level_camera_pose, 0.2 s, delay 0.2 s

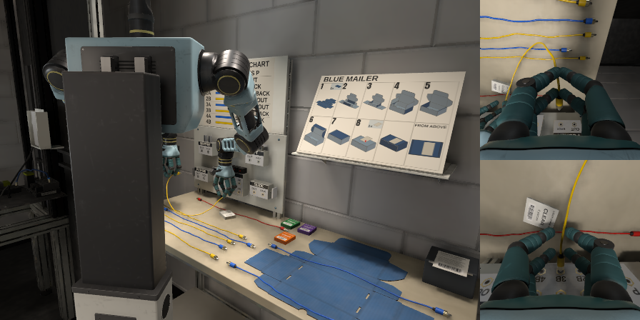R -61 429 1285, -1 100 0, -76 -1 65, 13, tips 19 -15 131, 19 15 131, -19 14 131, -19 -15 131. L -306 345 1295, -1 100 0, -76 -1 65, 0, tips 19 5 131, 19 -5 132, -19 -9 130, -19 6 129. Base. Camera 520, 0 21 98, 100 -2 0
R485607571499600500424499565013t500500500i500500500m500500500r500500500 L423586574499600500424499565000t500500500i500500500m500500500r500500500 B500500500

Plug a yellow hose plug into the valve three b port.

R485607571499600500424499565003t500505500i500495500m500496500r500505500 Lt500483491i500526484m500520489r500482490
